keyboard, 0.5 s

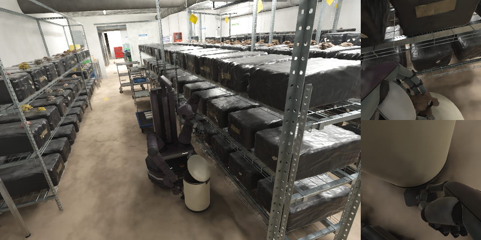R -116 1473 1613, 22 62 75, 38 66 -65, 0, tips 35 89 106, 32 106 143, 5 32 68, -8 30 61, -21 31 56. L 90 814 1534, -7 88 -46, -85 -30 -44, 42, tips 15 -12 140, 21 -67 140, 4 -69 141, -13 -63 136, -27 -65 121. Camera 1547, -3 39 92, 100 8 0

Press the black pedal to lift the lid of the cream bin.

R> f1 index -4 11 -4 L> x15
